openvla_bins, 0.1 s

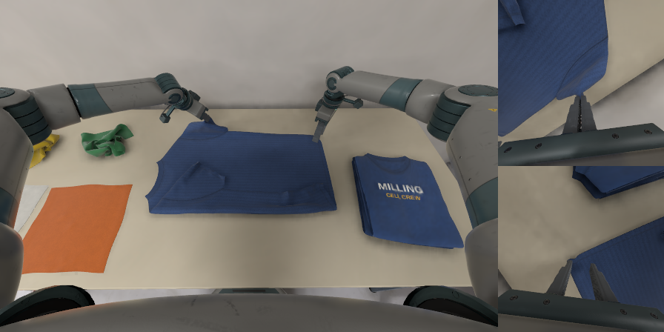R 295 -131 880, 0 57 82, -56 68 -47, 43. L -179 -202 862, 23 9 97, -82 -52 25, 3. Base. Head 0 55. Camera 1491, 0 -57 -82

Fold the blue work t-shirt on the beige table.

127 127 130 129 135 138 95 128 128 128 128 128 128 0 128 128 128 128 128
